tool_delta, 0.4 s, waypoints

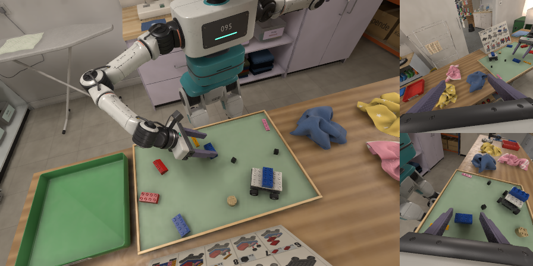R -25 596 381, 65 71 28, 40 0 -92, 81. L 483 265 745, 0 55 -84, -99 13 8, 128. Base. Camera 674, -8 80 59, 100 9 0

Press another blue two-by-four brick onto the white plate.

R493495506504500496500 L500500500 B499500500
